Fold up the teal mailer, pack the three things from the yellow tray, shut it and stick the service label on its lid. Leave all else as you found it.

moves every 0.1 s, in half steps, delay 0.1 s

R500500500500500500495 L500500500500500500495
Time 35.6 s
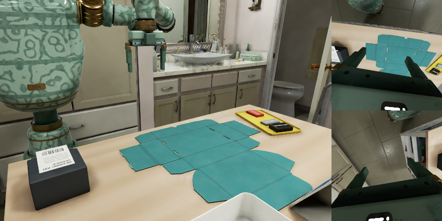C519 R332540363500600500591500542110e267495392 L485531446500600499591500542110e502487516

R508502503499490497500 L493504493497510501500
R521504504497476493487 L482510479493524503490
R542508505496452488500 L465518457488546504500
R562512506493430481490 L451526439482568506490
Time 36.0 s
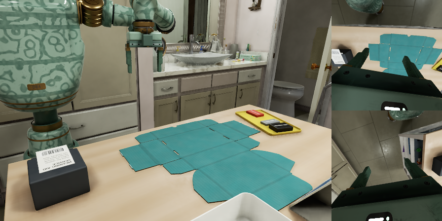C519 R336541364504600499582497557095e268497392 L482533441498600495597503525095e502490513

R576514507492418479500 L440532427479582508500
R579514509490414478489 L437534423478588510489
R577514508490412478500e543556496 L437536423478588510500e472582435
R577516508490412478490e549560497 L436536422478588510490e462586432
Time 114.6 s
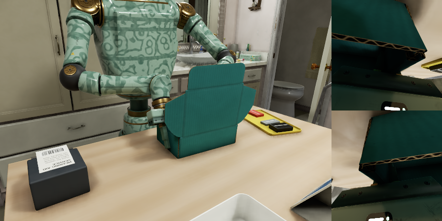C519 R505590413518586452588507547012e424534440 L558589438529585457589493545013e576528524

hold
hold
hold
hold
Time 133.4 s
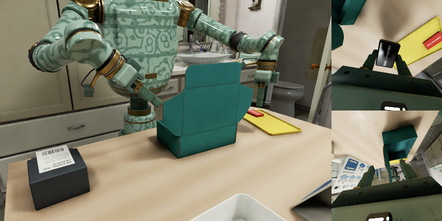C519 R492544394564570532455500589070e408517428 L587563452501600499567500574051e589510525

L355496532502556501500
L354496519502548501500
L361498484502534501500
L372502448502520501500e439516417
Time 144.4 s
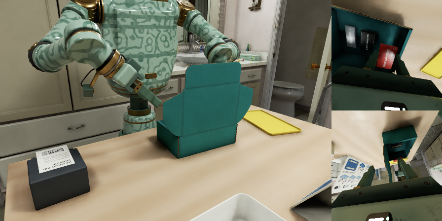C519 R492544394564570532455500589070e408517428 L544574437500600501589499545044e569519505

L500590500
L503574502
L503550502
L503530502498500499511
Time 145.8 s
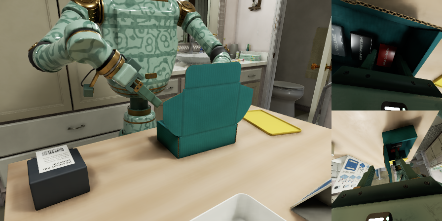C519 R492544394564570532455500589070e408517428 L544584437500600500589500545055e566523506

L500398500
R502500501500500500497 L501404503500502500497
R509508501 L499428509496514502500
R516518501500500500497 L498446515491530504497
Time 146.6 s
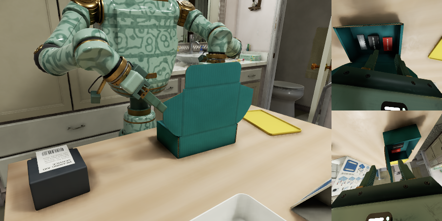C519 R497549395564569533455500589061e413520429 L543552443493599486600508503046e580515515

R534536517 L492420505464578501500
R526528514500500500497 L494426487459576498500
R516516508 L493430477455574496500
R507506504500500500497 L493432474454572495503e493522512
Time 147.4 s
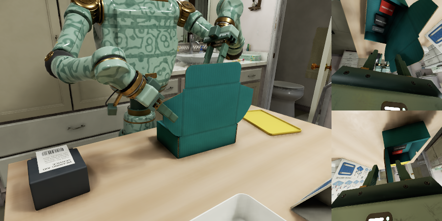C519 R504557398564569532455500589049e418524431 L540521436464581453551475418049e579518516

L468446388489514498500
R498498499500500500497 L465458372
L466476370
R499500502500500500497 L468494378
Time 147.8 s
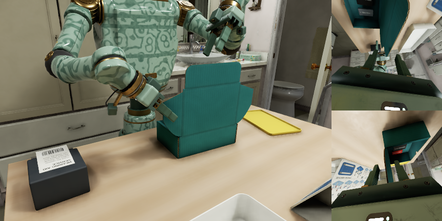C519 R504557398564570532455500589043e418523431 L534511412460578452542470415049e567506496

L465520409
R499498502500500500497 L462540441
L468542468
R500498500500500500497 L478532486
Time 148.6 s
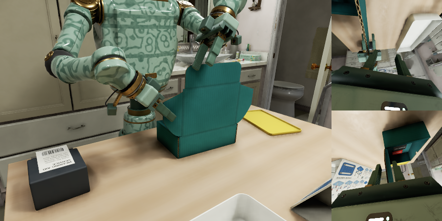C519 R504557398564570532455500589031e418523431 L524519394460578452543469415049e554504487

hold
R500500500500500500497
hold
R500498500498500499497
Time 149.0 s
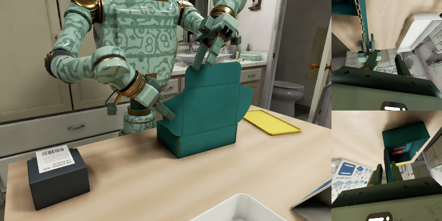C519 R504557398564570533455500589025e418523431 L524519394461578452543469415049e554504487

R499498502
R499500502500500500497
hold
R502498501500500500497
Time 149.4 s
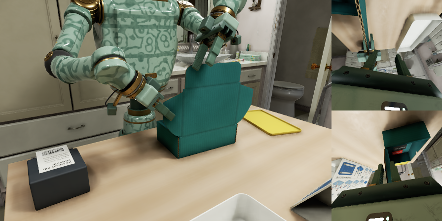C519 R504557398564570532455500589019e418524431 L524519394461578452543469415049e554504487

hold
R499498502500500500497
hold
R499500502500500500487 L499500506
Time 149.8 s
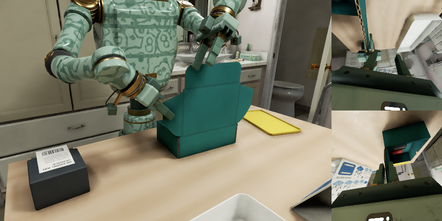C519 R504557398564570532455500589013e418523431 L524519394461578452543469415049e554504487

L489500526503500502500
L481504542508500505500
L479510546513500506500
L480520539516500508506e499520509
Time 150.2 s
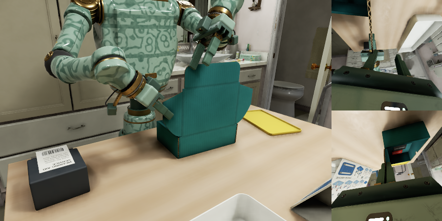C519 R504557398564569532455500589002e417524431 L521520399459579454544473414049e556507490

L483532532518500509500
L485544528518502509506
L488554523518502509500
L491558518519500507500
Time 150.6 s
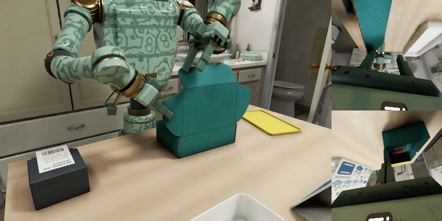C519 R504557399564569532455501589002e417524431 L518526406453581464545486412060e556511491

L495558511517500506500
L499554506515500507500
L501550503510500504500
L501544498504500500490
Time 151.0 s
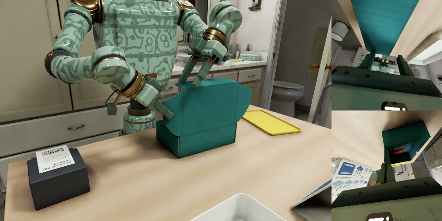C519 R504557398564569532455500589002e417524431 L517536408448581474545500411060e554513492

L503538495
L503532495499500497479
L504526493
L504520493498500499486
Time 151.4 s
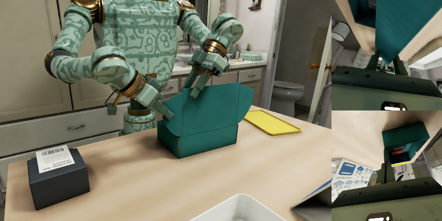C519 R504557398564570532455500589002e417524431 L517543407448582475545501411037e552514492

L504514493
L503508495498500499493
L502506497
L501500498
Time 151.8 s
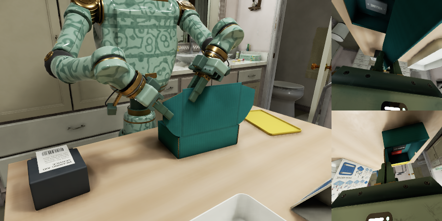C519 R504557398564570532456500590002e417524431 L518545406448582474545500411017e551514491

L500492504
L496480510500498500523
R499500502 L494462513
L492446514498500499536
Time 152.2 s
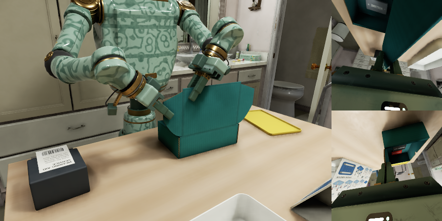C519 R504557398564569532455500589002e417524431 L517543407448582474545501411035e553514492

L494436513
L495436508500500500504
L497460505
L503486507
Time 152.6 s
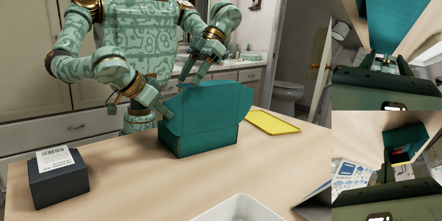C519 R504557398564570532455500589002e418524431 L516530409449582474546500411060e556510491

L516494520
L532490539
L557484564
L575480584e574520563
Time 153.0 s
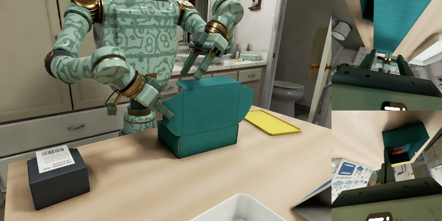C519 R504557398564569532455500589002e418524431 L523528417449582473546500411060e563513497

L585480594e579516573
L589484588e575510575
L596500569500502504500e561508571
L605516544499502509500e542510561
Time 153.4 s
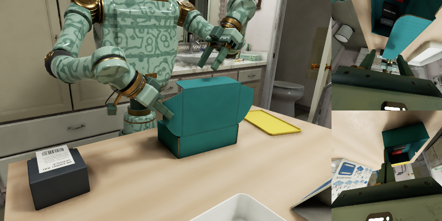C519 R504557398564570532455500589002e417524431 L541526434448581473546499411060e578516513

L614532522495502511500
L618544508494500513500
L622550501494500513500
L616548499494500513500
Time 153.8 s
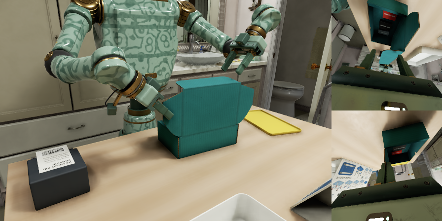C519 R504557398564570532455500589002e417524431 L566534437441575470545500411060e582518520

L593548495494498510500
L565548494495498508500
L527538491
L501528491
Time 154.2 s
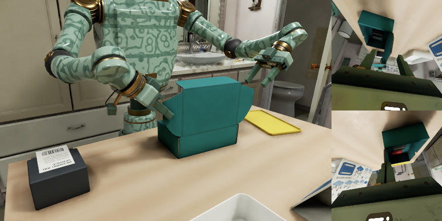C519 R504557398564570532455500589002e417524431 L580543437436569468545501411060e581516518

L493514493
L497504498
L498500499500500500500
hold
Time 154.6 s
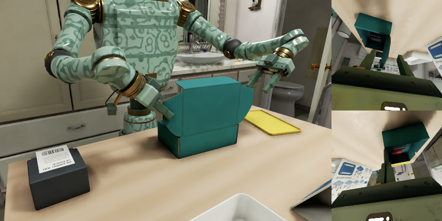C519 R504557398564570532455500589002e417524431 L580545436436570468545500411060e581517517

hold
L477524483500500500490
L458546469500500500470
L455548470
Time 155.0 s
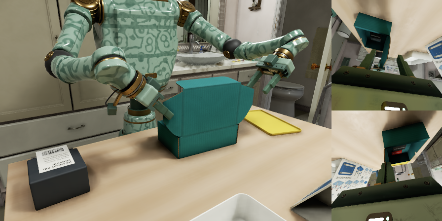C519 R504557398564570532455500589002e417524431 L577549433436569468545501411039e577518514

L470532484498500499482
L484518495
L492508497500500500488
hold
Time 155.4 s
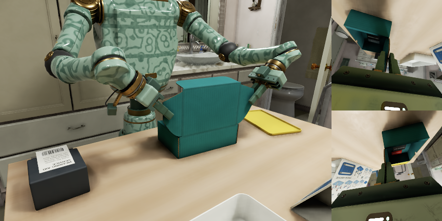C519 R504557398564570532455500589002e418524431 L571555430436569468545500411002e575520513

hold
hold
Le515490507
Le523484512
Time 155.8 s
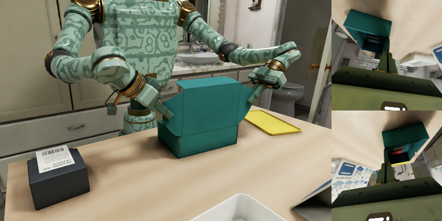C519 R504557398564570532455500589002e417523431 L571555430436569468545500411002e576520513

Le524480510
R500500504500510500500 L498500503500494500500
R498500511500526500500 L496500507502482501500
R497500517500540500500 L493500512502468501500
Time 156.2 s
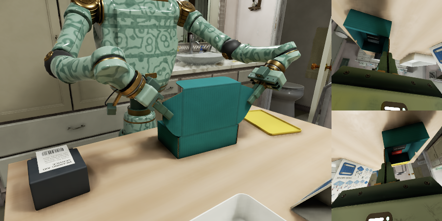C519 R504557399567570527463500593002e414525433 L571555430438569464550500413002e580519518

R496500521500548500500e448534538 L489500514500456500500
R498502522500552500500e453532541 L486502515500450500500
R501502522500556500500e460530541 L483502515503446499500
R502502523500558500500e473530542 L482502514502444501500
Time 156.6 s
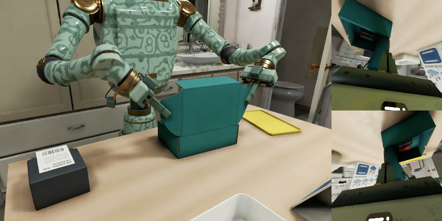C519 R503557403572570500500500600002e403531441 L569555433454569444577499436002e581527534

R504502524498556499500e489536547 L480502513500444500500e485536559
R506504525497556498500 L478504512497444498500e472540549
R507504526496556495500 L476506511494444499500e461544539
R510506525494554494500 L476506511491446499500e449548529
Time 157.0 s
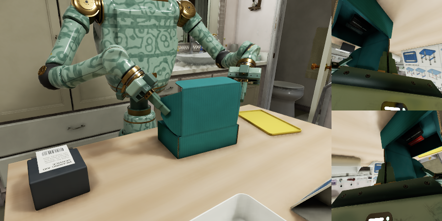C519 R503557407568568472536503593002e403541452 L565555435478568429595497468002e576535546

R511506524493552493500 L476506508491448499500e432552519
R511508521492548490500 L478508505488452500500
R511508521491546487500 L478508505486454500500
R510510522488544485500 L479510508483456501500
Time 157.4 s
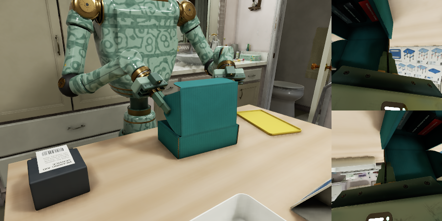C519 R505558411555561443569505572002e413551471 L561556437508561421600495507002e559547550

R508512521486542484500 L479512508479458499500
R506514520484538480500 L480514509475462499500
R506516520482534479500e519508564 L482514510472466499500
R503518521478530479500e510504551 L486516510469470497500
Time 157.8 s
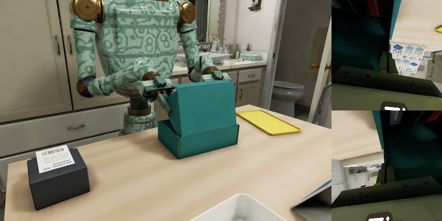C519 R506560416541547422588502547002e420554488 L556558439533547418593498537002e537554554

R502522520473524476500 L488520511464474494500
R498524518470516476500 L490520513463482491500e432502533
R495524516469510481500 L492520514466490490500e443498528
R495522511476504485500 L495518511473494490500e453496518
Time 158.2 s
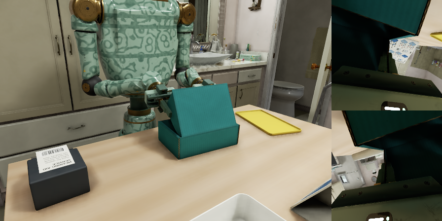C519 R507564420534524409594495534002e420555494 L553562441548524416586506551002e522554561

R496516507480502490500 L497514508482498491500e463496510
R497510505 L498508503492500495500
R499506502497502498500
L499500502500500500500
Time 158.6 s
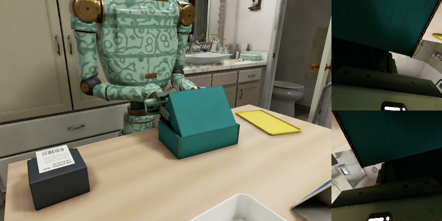C519 R506567421534511407594493533002e419554494 L553565442550511414586507551002e517554562

hold
hold
R498502499499498502518
R492502497496486507500
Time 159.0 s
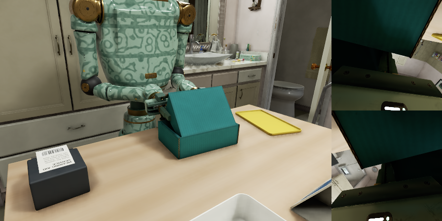C519 R506567421534511407594493533002e419554494 L553565442550511414586507551002e517554562

R489502495493476515526
R490500496494480513500
R493498500496488507500
R493496512
